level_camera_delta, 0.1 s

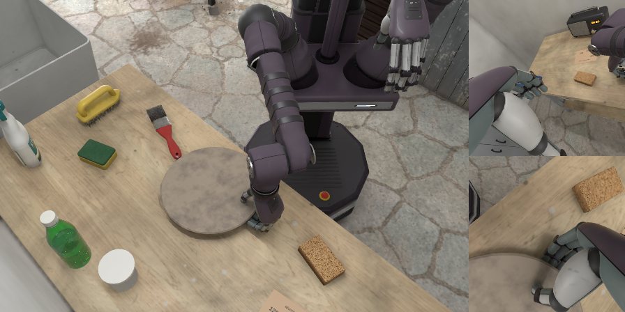R 41 951 533, -48 81 33, 67 58 -46, 27, tips 15 20 138, 21 62 140, 4 62 140, -12 67 136, -27 63 121. L 324 605 687, 0 100 0, -1 0 100, 114, tips 15 24 137, 21 -109 141, 4 -109 141, -13 -110 136, -28 -111 118. Camera 994, 0 81 59, 100 0 0

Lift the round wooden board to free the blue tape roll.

R500498500498500498483t503530492i499477493m501486496r500495499l500494500 L500500500
